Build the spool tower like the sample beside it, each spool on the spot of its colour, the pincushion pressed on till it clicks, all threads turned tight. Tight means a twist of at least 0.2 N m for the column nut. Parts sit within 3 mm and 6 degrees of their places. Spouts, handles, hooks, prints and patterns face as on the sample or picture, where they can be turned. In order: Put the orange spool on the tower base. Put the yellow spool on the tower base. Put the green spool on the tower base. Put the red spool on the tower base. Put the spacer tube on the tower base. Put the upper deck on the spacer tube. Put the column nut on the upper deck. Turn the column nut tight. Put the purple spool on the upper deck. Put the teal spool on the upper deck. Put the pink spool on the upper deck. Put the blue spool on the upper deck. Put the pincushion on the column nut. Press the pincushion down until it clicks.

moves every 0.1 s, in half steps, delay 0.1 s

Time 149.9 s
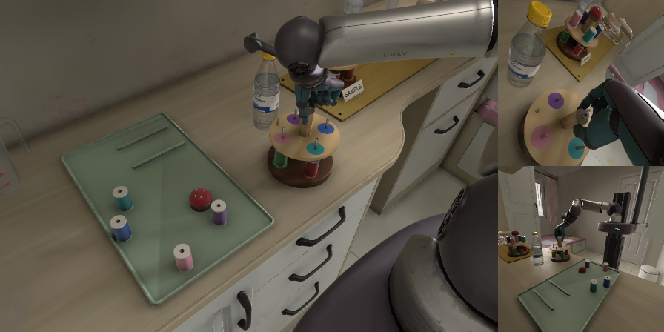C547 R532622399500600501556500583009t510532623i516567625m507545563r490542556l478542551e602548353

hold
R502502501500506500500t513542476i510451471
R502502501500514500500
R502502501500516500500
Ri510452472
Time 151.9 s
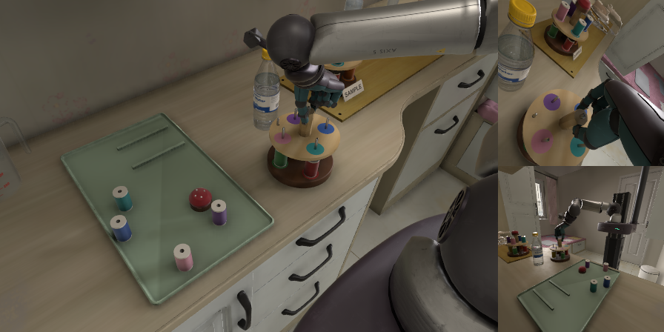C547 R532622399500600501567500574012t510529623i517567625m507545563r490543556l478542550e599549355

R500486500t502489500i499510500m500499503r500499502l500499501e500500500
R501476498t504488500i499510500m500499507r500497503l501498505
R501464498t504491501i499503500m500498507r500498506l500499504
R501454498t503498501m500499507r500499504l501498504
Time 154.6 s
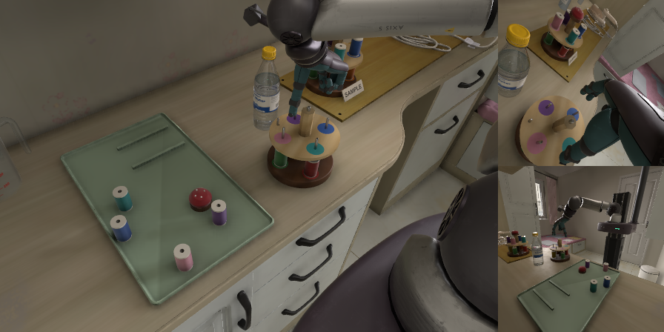C547 R532612400500600501567500574096t515488623i524606624m506604625r490540566l479539559e599544354

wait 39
R496488492t500506502i500496502m500497500
R488478485t500517502i500483502m500488500e489476500
R466478464t500516501i500484501e469460508
R442490442m500489500e442446517
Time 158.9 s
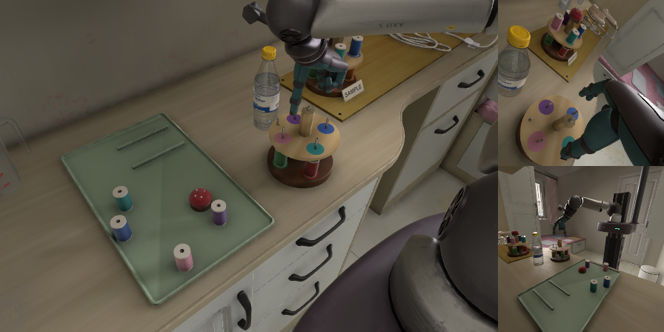C547 R531610398500600500567500574083t515499625i524595626m506599626r490540566l479539559e599543354

R420512423t500508499i500492499m500489499e421454530
R409528413t500513500i500488500m500489500e401458536
R404542409t500508500i500488500m500488500e387472541
R406548408t500505500i500495500m500489500e382490542
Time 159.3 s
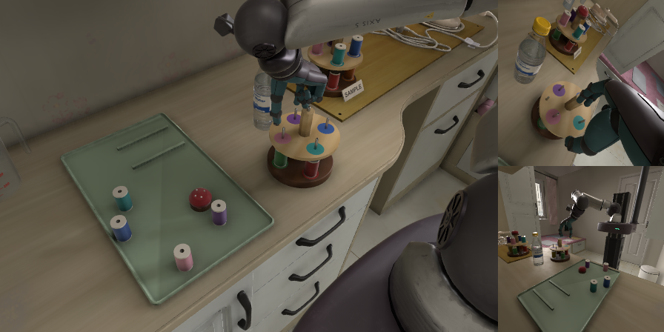C547 R519612387500600501567500574056t515512624i524581625m506585625r490540566l479539559e588535358

R406554410t500503500i500497500m500495500e371492538
R407556410m500496500e365510535
R407560410t500499500i500499500m500499500
R411562412t500511498i499494499m500493498r500500499l500500499e363528524
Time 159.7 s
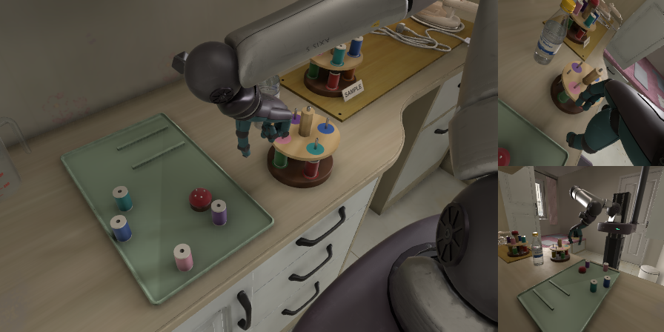C547 R503621373500600501567499574046t515516624i524576625m506577625r490540566l479539559e568533364

R417564418t500501500i500499500m500499500r500500501l500500501e365526514
R425562427t501513498i499493499m500494499r500500499l500500499
R444556445t500496501i500502501m500503501r500500501l500500501
R464544463
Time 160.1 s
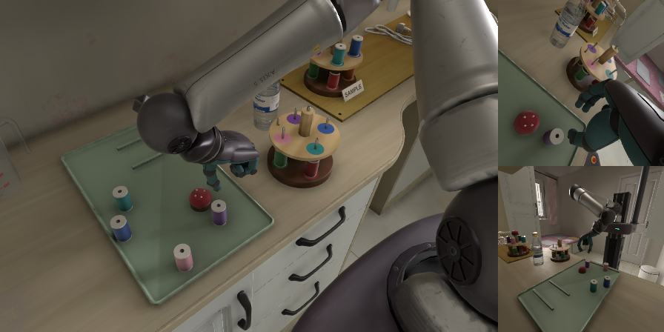C547 R490631360500600501567499574033t516524624i523572625m506572625r490540565l479539559e547538367

R484528481
hold
hold
hold
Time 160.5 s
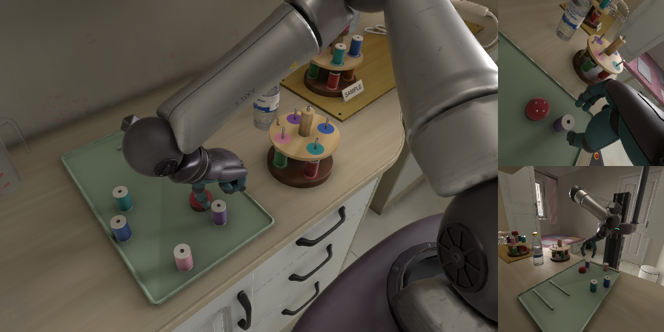C547 R487636357500600501567500574043t515518625i523575626m506576625r490540566l479539560e539542368

hold
R502508501
R502520501
R502538501
R500550500t500507500i500493500m500494500
R501550498t500513500i500487500m500488500
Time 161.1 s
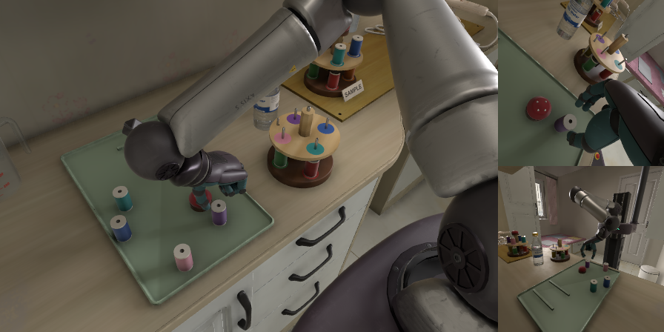C547 R487639357500600501567500574043t515518625i523575626m506576625r490540566l479539560e538544368

R501542498t500513500i500487500m500488500
R503524499500502500500t500505500i500493500m500493500
R503512499i500497499m500499499
Rt500505498i500496499m500498499r500500499l500500499
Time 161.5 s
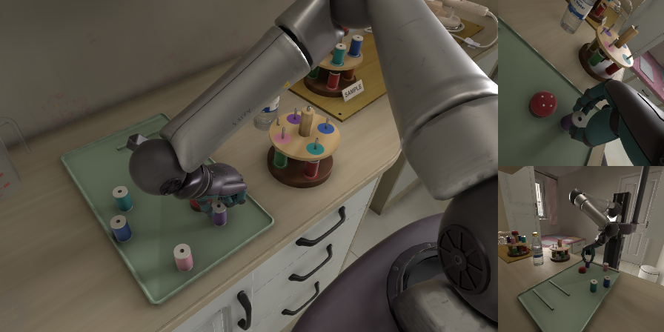C547 R486646357500600501567500574022t515528625i524563626m506566626r490540566l479539560e536548368

Rt501511497i499495498m500496498r500500497l501500497
Rt501514496i499494498m500494498
Rr500500497
R501492498i499493498m500494498r500500497l501500497
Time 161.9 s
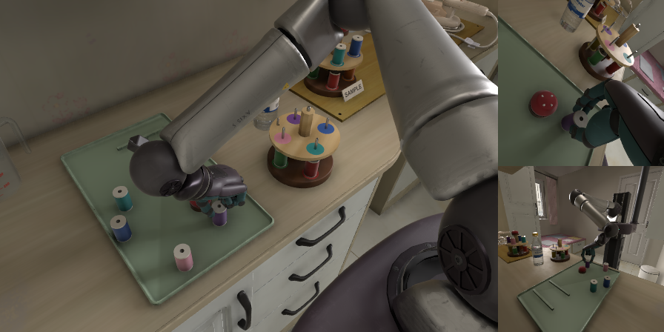C547 R486646357500600500568500574020t515529624i524562625m506565625r490540563l479539558e536548368

R502478501e507492498
R506452507r500500497e520472497
R515424518r500500497l500500498e542450496
R530402535e565430492
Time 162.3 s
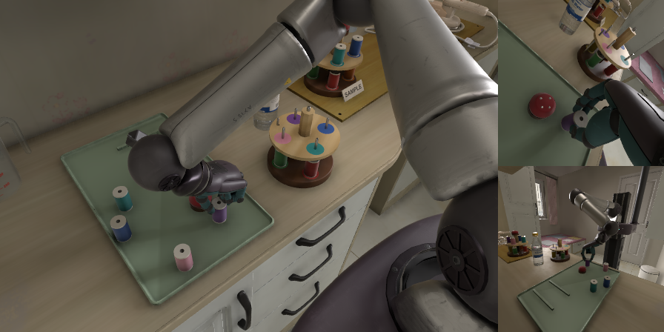C547 R487642357500600500568500574020t515529624i524562625m506565625r490540560l480539555e537547368

R544394555r500501497l500500498e586422487
R558400573e603420481
R570412588e610430474
R577426597r499501499l500501499e611440471
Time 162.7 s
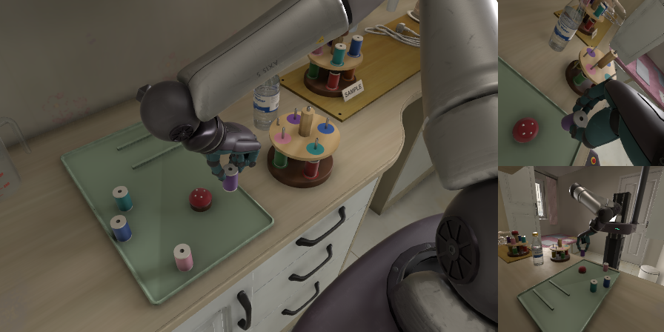C547 R493626366500600500568500574020t515529624i524562625m506565625r491541557l479539553e549535367

R581436605e608450467
R584446608e601458465
R587452611r500501499l500501499e592468464
R587458611e583476465
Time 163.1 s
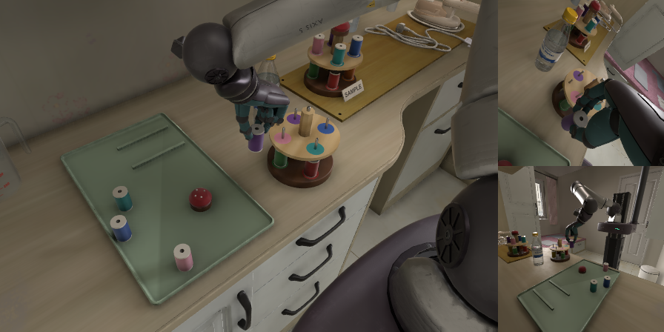C547 R506616383500600500568500574020t515529624i524562625m506565625r490542557l479540552e567526362

R589464612e576484468
R586474608e565494475
R583488605e554504482
R568504587
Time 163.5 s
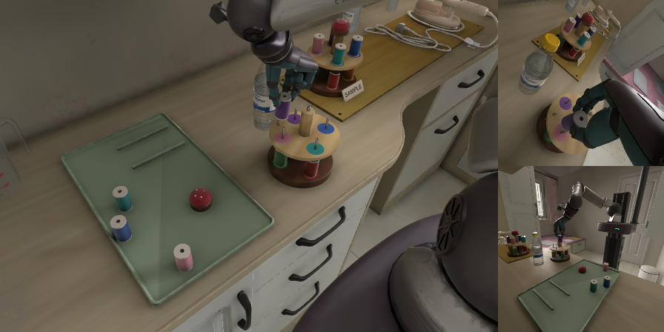C547 R520611401500600500568500574020t515529624i524562625m506565625r490542556l478541551e579523356

R548520560
R527522531
R512516513
hold
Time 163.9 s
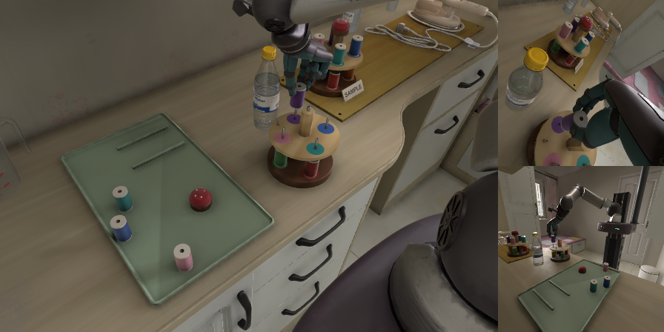C547 R528614411500600500568500574020t515529624i524562625m506565625r490542556l478541551e584525355

hold
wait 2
R499504497
R498508499
R498514499
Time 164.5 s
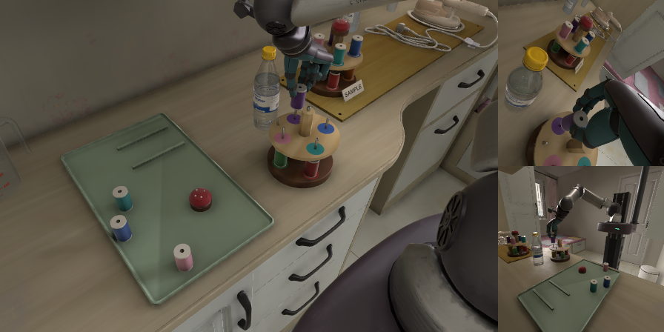C547 R528614412500600500568500574020t515529624i524562625m506565625r490542556l478541551e584526356

R500518500
R501526498
R499534497
R499536497
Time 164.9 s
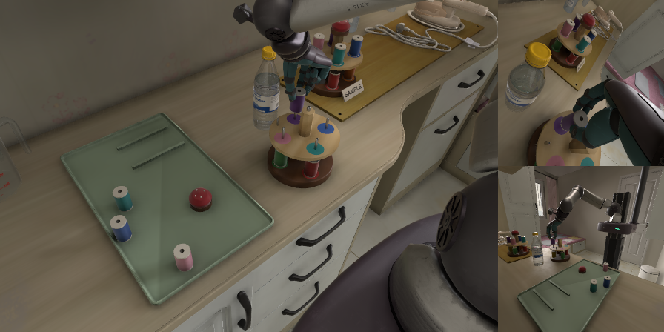C547 R528617412500600500568500574020t515529624i524562625m506565625r490542556l478541551e584528357

R498534499
R498522499
hold
hold
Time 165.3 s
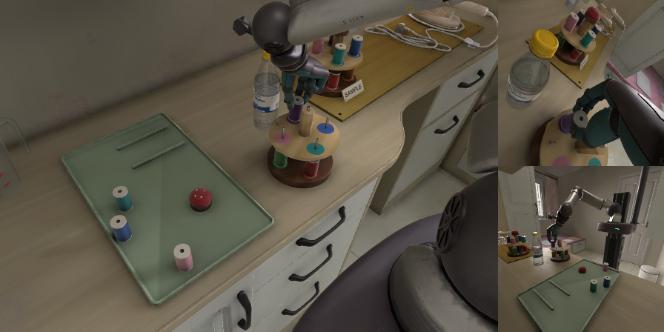C547 R527623412500600500568500574020t515529624i524562625m506565625r490542556l478541551e583531358

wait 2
Rt501507498i499497499m500497499
R501494498t500499500i500499500m500499500
R501484498t500498500i500502500m500502500e505500498
R499468497i500501500m500501500
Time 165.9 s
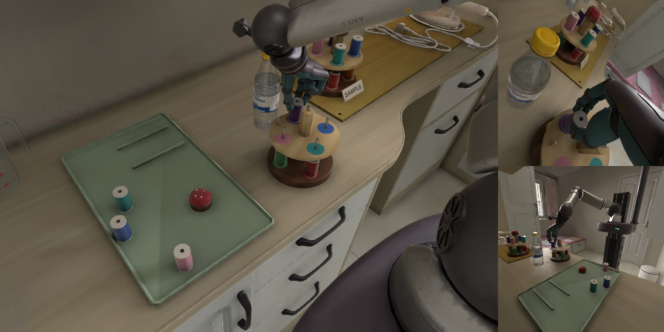C547 R527623412500600500568500574022t515527624i524563626m506565625r490542556l478541551e583531359

R490442492t500498500i500503500m500503500
R476422485t500496500i500506500m500505500
R445430469t500491500i500512500m500510500r500498503l501498502
R415456454t500493500m500507500r500498506l500499505e446482512
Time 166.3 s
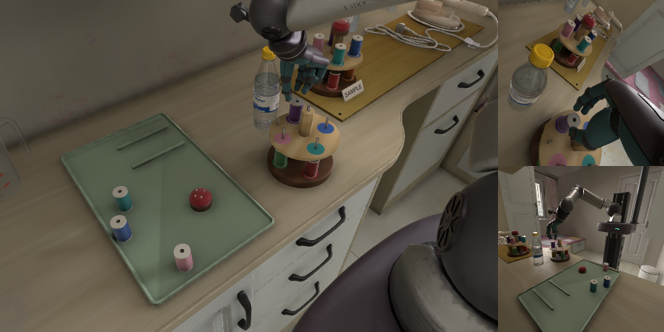C547 R525614411500600500568500573029t515524624i524567626m506570625r490542556l478541551e583527357

R392492441e425506530
R382516437l500500503e411522538
R379530434r500500502l501500502e403530539
R381536435r500500502e395536536
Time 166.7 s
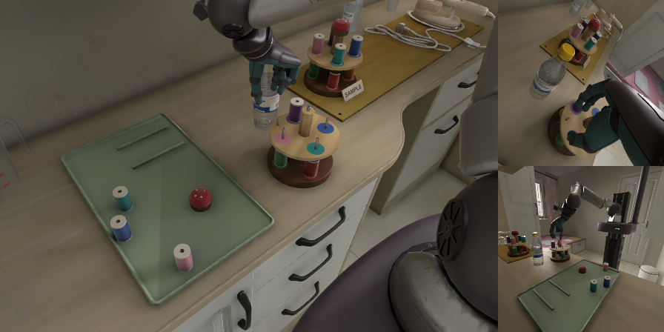C547 R509613403500600500568500574042t515518624i524576626m506575625r490540562l478539556e573526360

R381538437r500500502l500500502e391538530
R381538437r500500502l500500502e388540525
R381538437r500500502e382544518
R381538437r500500502l501500501e381544511
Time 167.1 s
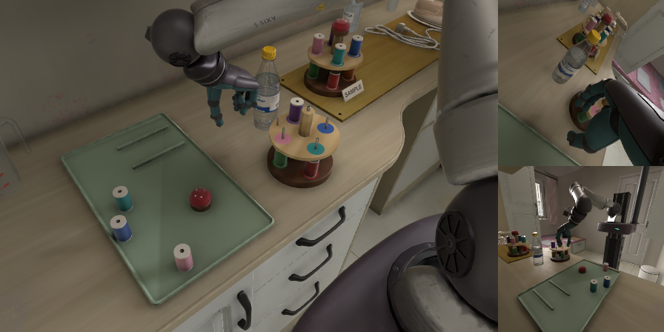C547 R489619393500600501568500573043t515518624i524576626m506575625r490540564l478539558e556532365

R381540435e379546504
R381540435l500500501e380546496
R381538435e378552489
R381538437
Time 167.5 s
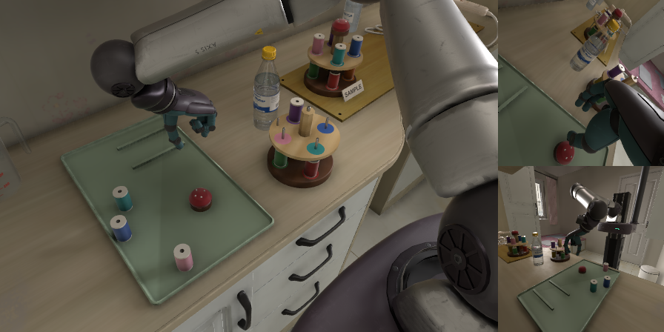C547 R470625383500600500568500573043t515518624i524576626m506575625r490540566l479539559e537539366

R381538437
R382538437
R388536439
R399532445
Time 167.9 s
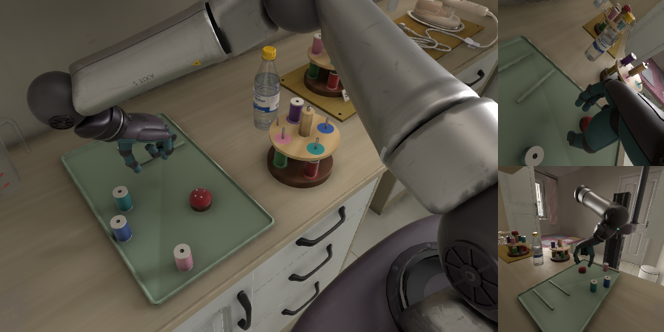C547 R450632373500600500568500573043t515518624i524576626m506575625r490540566l478539560e517547363

R420526456
R443518468
R470508483
R488504491
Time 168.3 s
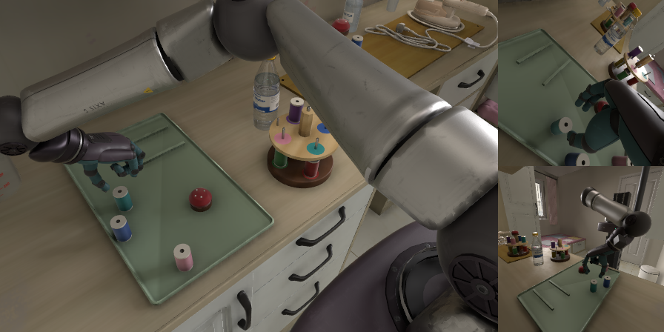C547 R437636366500600500568499573043t515518624i524576626m506575625r490540566l478539560e503553356

hold
hold
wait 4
R504496501
hold
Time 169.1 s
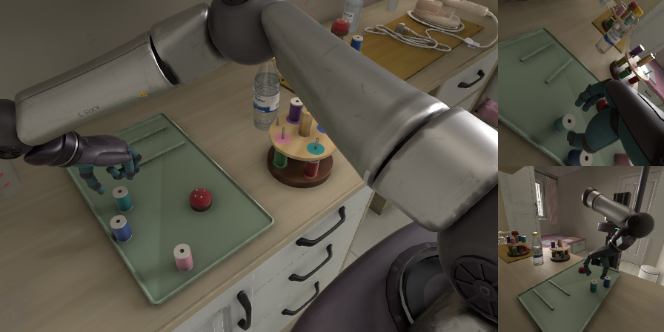C547 R436636365500600500568500574043t515518624i524576626m506575625r490540566l478539560e501553355

hold
hold
R502508501500498500500
R502520501
R502538501
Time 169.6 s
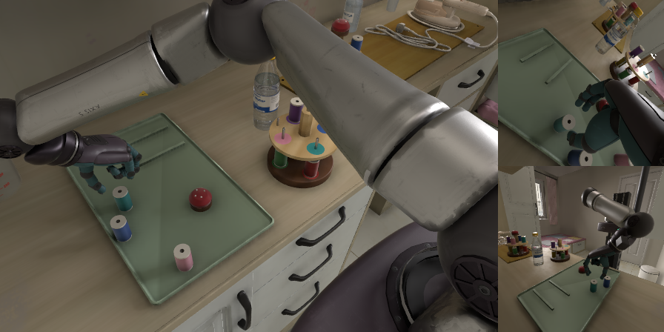C547 R436637365500600500567500574043t515518624i524576626m506575625r490540566l478539560e501553355

R504550500t500506500i500493500m500494500e494534498
R504548500t500512500i500487500m500488500e496534499
R503540499t500512500i500487500m500488500e498532499
R502522501t500510500i500494500m500495500e496518499
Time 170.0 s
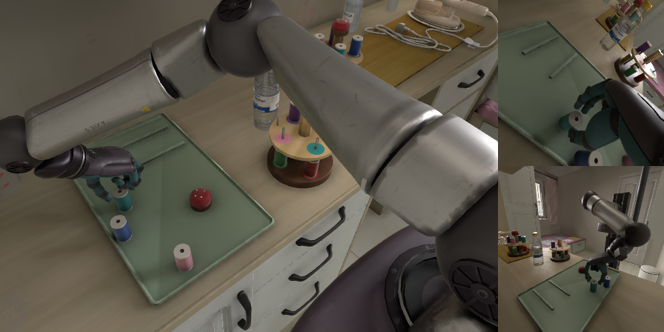C547 R437644365500600500567500574027t515526624i524567626m506567625r490540566l478539560e500558354

Rt500499500m500498500
Rt501504499i499496499m500498499l501500499
Rt501509497i499493498m500496498r500500497l501500497
Rt502513496i498492498m500495498
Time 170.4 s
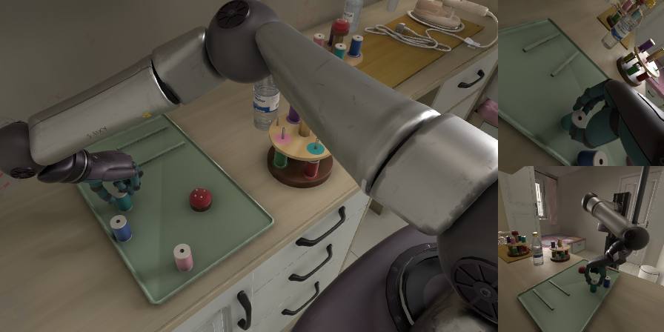C547 R437646366500600500567500574022t515527625i524565626m506564625r490540566l479539559e500560354

Rr500500497
R504492500t502513497i499491498m500494499r500500497l501500498
R508478501m500494498l501500498
R528462506r500500497l500500498
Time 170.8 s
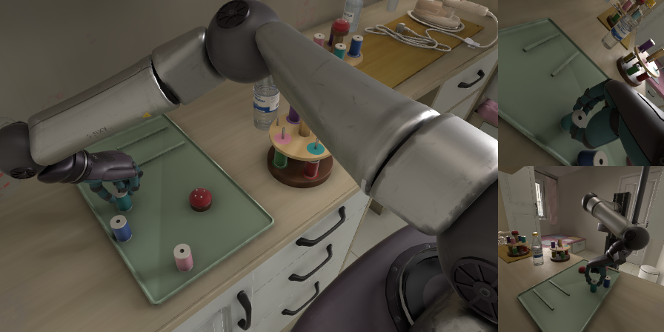C547 R437646366500600500567500574021t515528624i524564626m506564625r490540562l479539556e500560354

R557446513r500500497l500500498
R591442519
R617444524m500496498r500501497l500501498
R633450528e617446547
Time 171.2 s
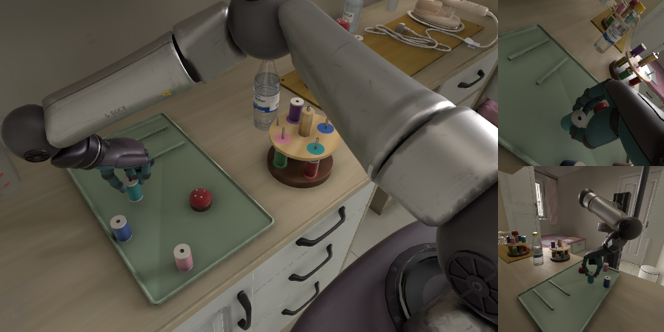C547 R445638368500600501567500574021t515528624i525563626m506563625r491540559l479539554e507554358

R641454529e628446541
R643454529r499501499l500501499e633446532
R641454529e633444521
R641454529e634444511
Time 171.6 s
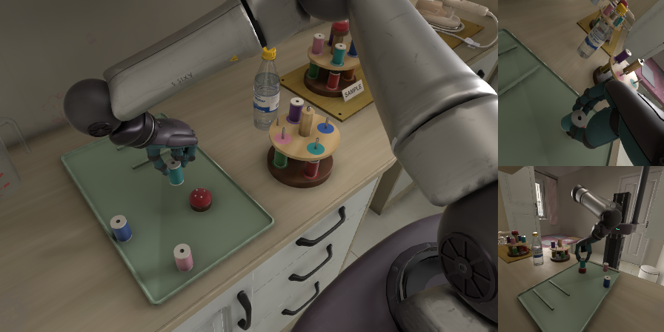C547 R467631372499600501567500574021t515528624i525564626m507563625r490541557l478541552e527544365

R641456529i498492497r500501499l500501499e634444501
R641456529e636444491
R641456529e638444479
R642454527e638444468
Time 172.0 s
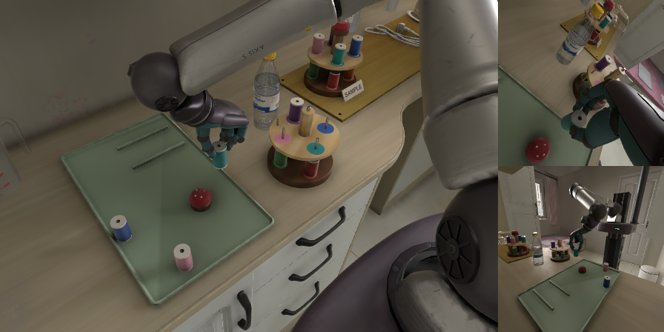C547 R490624377500600501567500574021t515528624i524564626m507563625r490542556l478542551e549535366

R642456527e636444456
R640454526e633446445
R639456528e631448433
R637460527e623454426
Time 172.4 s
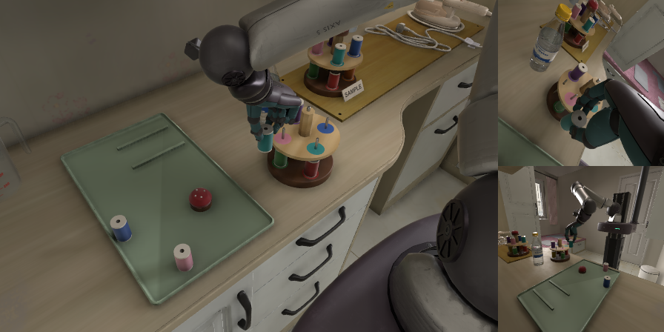C547 R512617382500600500567500574021t515528624i524564626m507563625r490542556l478542551e571526360

R633466528e614460423
R611482522e590474435
R580502515
R545514506
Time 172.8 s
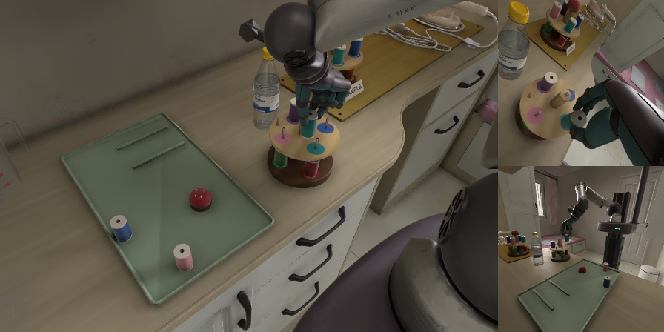C547 R532612386500600500567500574021t515528624i524564626m507563625r490542556l478542551e590519349

R521514501
hold
hold
hold
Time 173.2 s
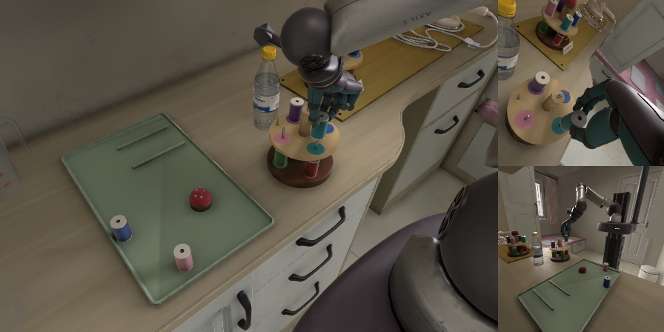C547 R537614387500600500567500574021t515528624i524564626m507563625r490542556l478542551e594519346

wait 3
R497500497
hold
Rt503514496m499496499r500501500
hold
hold
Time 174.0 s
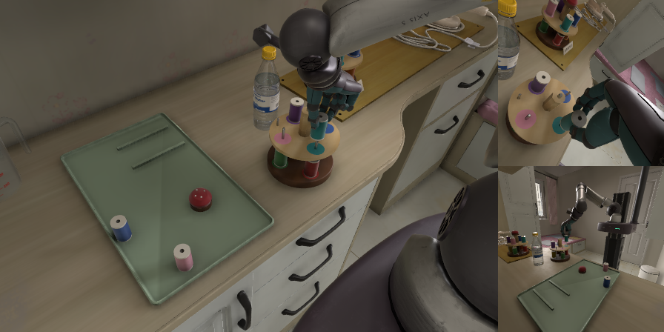C547 R536614387500600500567500574021t515528624i524564626m506563625r490542556l478542551e594519346

R503498499
R504500500
R504504500
R504510500
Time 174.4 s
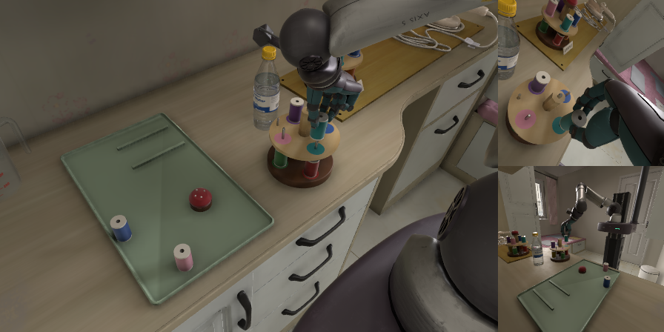C547 R536614387500600500567500574020t516528624i524564626m506563625r490543556l478542551e594519346

R503514499
R501518498
R499526497
R499534497
